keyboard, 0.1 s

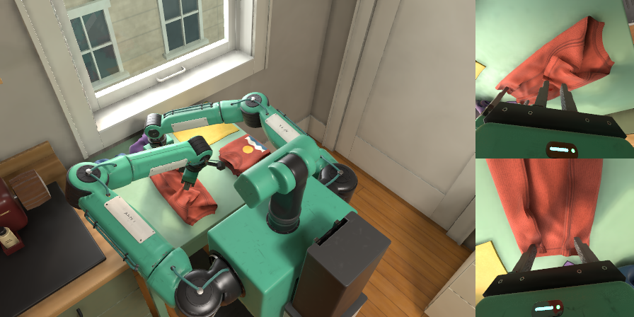R -295 1135 1003, 0 100 0, -76 0 -65, 78. L -175 1076 856, -27 96 9, -18 4 -98, 24. Base. Camera 1912, 0 74 67, 100 -1 0

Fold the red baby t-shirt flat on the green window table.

-
